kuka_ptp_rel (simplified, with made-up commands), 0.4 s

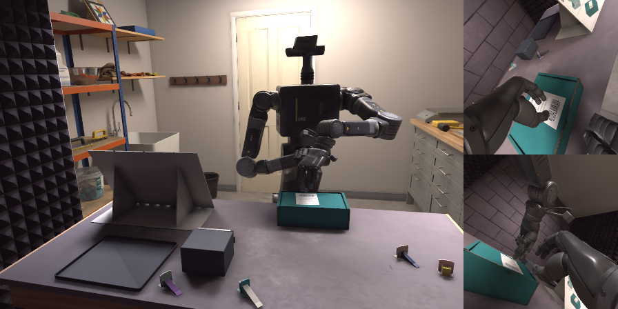R joints 20 19 -71 119 -77 -98 72, 404 -98 1040, 81 -36 -47, 43 -18 88, 18, tips 15 30 124, 24 64 125, 6 63 125, -10 40 66, -21 39 60. L joints 75 7 -79 75 63 -59 17, 520 -119 1012, 0 0 -100, -62 78 0, 20, tips 15 -29 125, 23 -64 126, 6 -64 126, -10 -40 66, -22 -39 59. Torso joints 389. Base. Camera 1608 -383 1414, -97 0 -24, 1 100 -4

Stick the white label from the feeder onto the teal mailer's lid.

R: PTP_REL {A1 0.21, A2 0.56, A3 0.53, A4 1.71, A5 0.42, A6 0.04, A7 -1.31}
R: GRIP(22.5)
R: SET_thumb({thumb_x 0.2, thumb_y -3.2, thumb_z 0.4})
R: SET_index({index_x 0.0, index_y 3.9, index_z 0.0})
R: SET_middle({middle_x 0.0, middle_y 3.5, middle_z 0.0})
L: PTP_REL {A1 1.01, A2 1.36, A3 0.76, A4 2.22, A5 0.74, A6 -1.51, A7 0.50}
L: GRIP(22.6)
L: SET_thumb({thumb_x -0.4, thumb_y 1.4, thumb_z 0.0})
L: SET_index({index_x 0.3, index_y -1.2, index_z -0.1})
L: SET_middle({middle_x 0.0, middle_y -2.1, middle_z 0.0})
